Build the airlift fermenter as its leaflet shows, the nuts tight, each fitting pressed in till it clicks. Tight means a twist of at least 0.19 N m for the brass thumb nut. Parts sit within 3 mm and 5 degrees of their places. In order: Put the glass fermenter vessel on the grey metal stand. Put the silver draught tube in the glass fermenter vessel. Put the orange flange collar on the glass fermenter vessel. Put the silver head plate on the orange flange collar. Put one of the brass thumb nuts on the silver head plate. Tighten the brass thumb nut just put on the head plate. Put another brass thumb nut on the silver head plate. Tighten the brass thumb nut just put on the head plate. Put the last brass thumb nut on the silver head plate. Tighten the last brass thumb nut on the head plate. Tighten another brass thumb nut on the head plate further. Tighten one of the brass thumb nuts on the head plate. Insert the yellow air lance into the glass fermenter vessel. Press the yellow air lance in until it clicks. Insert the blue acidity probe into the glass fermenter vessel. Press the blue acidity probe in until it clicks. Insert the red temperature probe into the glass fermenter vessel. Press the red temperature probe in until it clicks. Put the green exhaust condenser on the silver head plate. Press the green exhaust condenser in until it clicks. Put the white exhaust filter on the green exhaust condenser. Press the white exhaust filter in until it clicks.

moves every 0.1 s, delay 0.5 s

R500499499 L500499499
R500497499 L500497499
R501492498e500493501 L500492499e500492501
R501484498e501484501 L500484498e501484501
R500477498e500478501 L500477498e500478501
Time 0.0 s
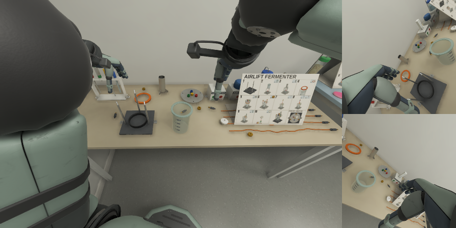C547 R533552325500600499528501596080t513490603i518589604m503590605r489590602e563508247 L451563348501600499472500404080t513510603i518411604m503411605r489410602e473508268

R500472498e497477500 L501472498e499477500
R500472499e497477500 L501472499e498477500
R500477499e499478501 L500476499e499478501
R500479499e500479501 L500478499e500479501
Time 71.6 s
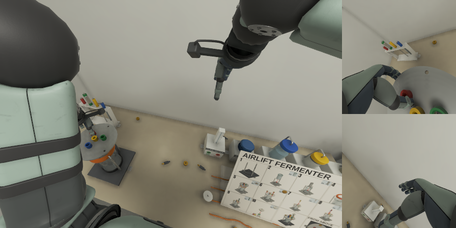C547 R533551325500600499528501596080t513490603i518589604m503590605r489590602e563507247 L412612329509599488562485423056t512494604i519426605m505425605r492463547e462511283

L498514498
L501508498
L502504498
hold
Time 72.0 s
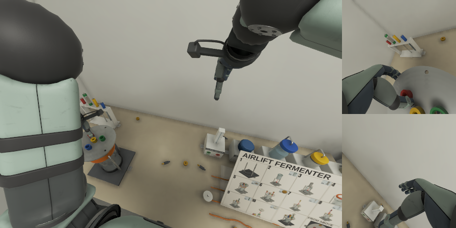C547 R533551325500600499528501596080t513490603i518589604m503590605r489590602e563507247 L407618329509599489569485430056t512494604i519426605m505425605r492463547e458514289

hold
hold
hold
hold
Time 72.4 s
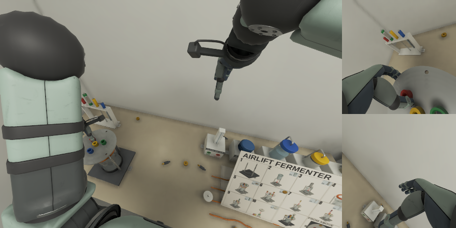C547 R533551325500600499528501596080t513490603i518589604m503590605r489590602e563507246 L406624329509599489569485429056t512494604i519426605m505425605r492463547e456517294

hold
hold
hold
hold
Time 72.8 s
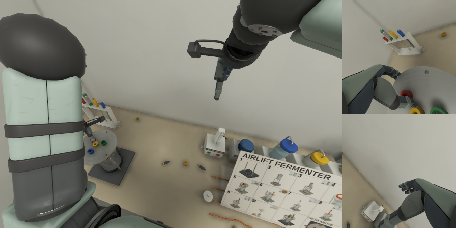C547 R533551325500600499528501596080t513490603i518589604m503590605r489590602e563507246 L406624329509599489569485429056t512494604i519426605m505425605r492463547e455517294

L501497499
L502499499498499498500
L502500499497499499500
L502500499
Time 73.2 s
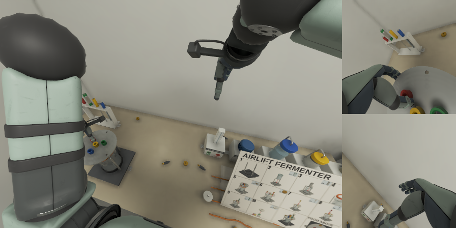C547 R533551325500600499528501596080t513490603i518589604m503590605r489590602e563507246 L406624329509599489569485429056t512494604i519426605m505425605r492463547e455517294

L502501499
L502501499
L501501498
L501501498
L501501498
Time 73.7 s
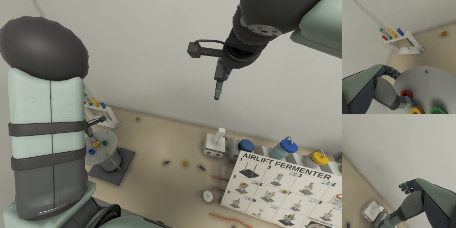C547 R533551325500600499528501596080t513490603i518589604m503590605r489590602e563507246 L406626329509599487570485430056t512494604i519426605m505425605r492463547e456518295

L501501499
L501501499
L501501498
L501501498
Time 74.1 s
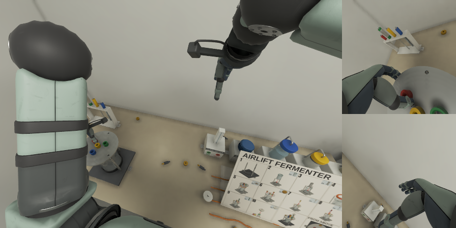C547 R533551325500600499528501596080t513490603i518589604m503590605r489590602e563507246 L407628329509599487570485430056t512494605i519426605m505425605r492463547e456519297

L501501498
L501501499
L501500499
L501499498
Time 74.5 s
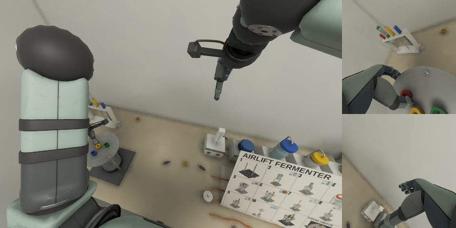C547 R533551325500600499528501596080t513490603i518589604m503590605r489590602e563507246 L407630329509599487570485430056t512494604i519426605m505425605r492463547e455521299

hold
L501495499
hold
hold
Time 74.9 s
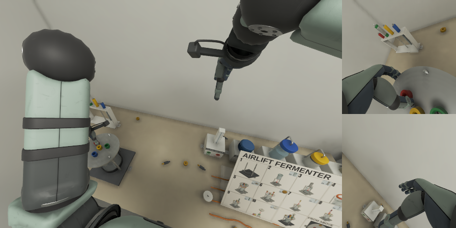C547 R533551325500600499528501596080t513490603i518589604m503590605r489590602e563507246 L406633329509599487570485430056t512494604i519426605m505425605r492463547e454523300

hold
hold
hold
L501497498
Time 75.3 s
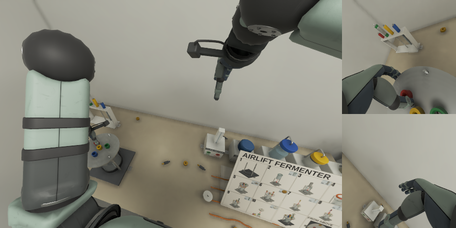C547 R533551325500600499528501596080t513490603i518589604m503590605r489590602e563507247 L406632329509599487570484430056t512494604i519426605m505425605r492463547e454523301

L501501498500500500500t504457488i499525497m500525494
Lt501484499i500509500m500509499
Lt500501500i499500500m500499500
Li499499500
hold
L501500498t500499500i500499500m500499500
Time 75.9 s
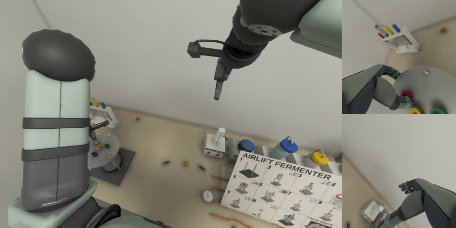C547 R533551325500600499528501596080t513490603i518589604m503590605r489590602e563507247 L406633329509599488570485430056t512494604i519426605m505425605r492463547e454523301

Lt500501499i500497500m500497500
Lt501504499i500493500m500493500r500501502
Lt501508500i500490500m500491500r500501504
Lt501509500i500494500m500494500r500501504
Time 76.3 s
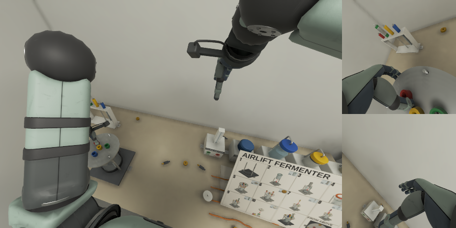C547 R533551325500600499528501596080t513490603i518589604m503590605r489590602e563507247 L406633329509599488570485430061t512497604i520424605m505423605r492463547e454523301

Li500499500m500499500r500501505
Li500503500m500502499r500501504
Li500503500m500503500r500501503
Li500502500m500503500r500501502
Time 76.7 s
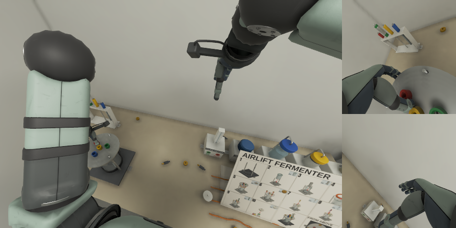C547 R533551325500600499528501596080t513490603i518589604m503590605r489590602e563507247 L406633329509599487570485430065t512497604i520420605m505420605r492464548e453523301

Lt501506499i500502500m500503500
L502497498i500503500m500503500
L502485498i500503500
L502470498t500502499i500501500m500502500
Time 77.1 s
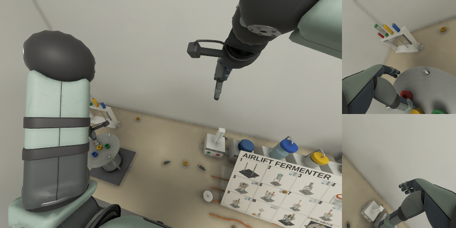C547 R533551325500600499528501596080t513490603i518589604m503590605r489590602e563507247 L406633329509599487570485430072t512500605i520415605m505415605r492465553e454523301

L504457504t500497500i500504500m500505500
L508456512501502500500t499491500i500507500m500508500
L513476528502506501500t500488500i500510500m500510500
L517501541502510502500t500489500i500510500m500510500
L519519547502511502500t500496500i500505500m500505500
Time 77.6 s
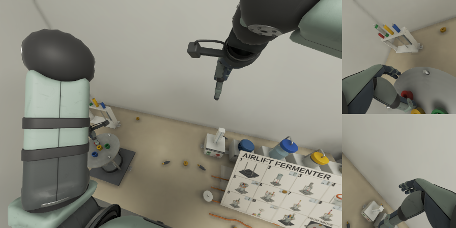C547 R533551325500600499528501596080t513490603i518589604m503590605r489590602e563507246 L406631329509599487570484430068t513500605i520420605m505420605r492466555e454522299

L519526546503511501500t500496500i500504500m500504500
L519527544503510501500t500487499i500506500m500506499r500500499
L519525542503510501500t499500500i500501500m500501500r499500500
L520525542504510501500t500497500i500502500m500501500
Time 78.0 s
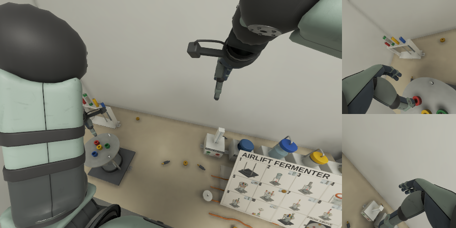C547 R533551325500600499528501596080t513490603i518589604m503590605r489590602e562508248 L409616336508599489567486427054t513494604i520427605m505428605r492466555e459515292

L520526543504509501500t500504500i500499500m500498500r500500501e504534525
L520527544503509501500
L520526544503510501500
L519526543503510501500
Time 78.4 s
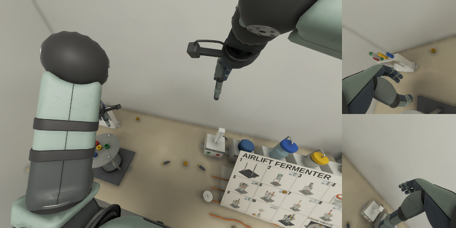C547 R533552325500600499528501596080t513490603i518589604m503590605r489590602e563507246 L417626354504599490556489418038t513486604i520434605m505435605r492466555e460524301

L519526543503510501500
L519527542504510500500
L518529540504510500500
L514533531503507500500
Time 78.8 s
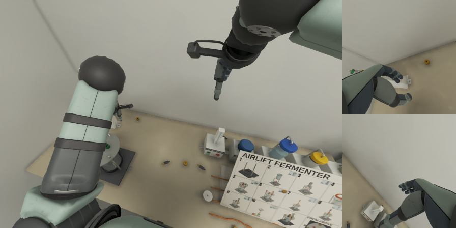C547 R533551325500600499528501596080t513490603i518589604m503590605r489590602e563507247 L425638374502600494544494410038t513486604i520435605m505435605r491466556e461538312

L510536520502504500500
L505531509501502500500
L502521502
L501509499
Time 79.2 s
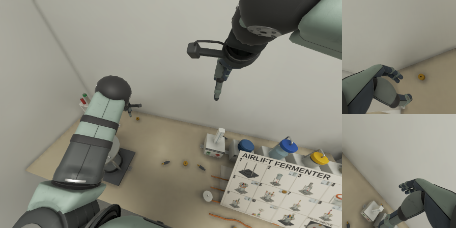C547 R533551325500600499528501596080t513490603i518589604m503590605r489590602e563507247 L433649392500600497531497405039t513487604i520435605m505435605r492466556e459554319

hold
hold
hold
hold
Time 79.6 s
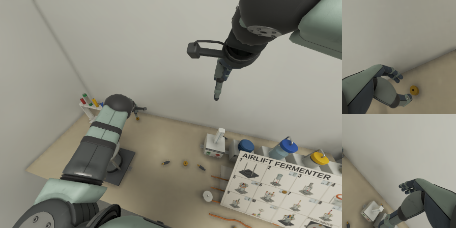C547 R533552325500600499528501596080t513490603i518589604m503590605r489590602e563507246 L437664402500600499524499403039t513487604i520435605m505434605r492466556e455572322

hold
hold
L500498499
hold
hold
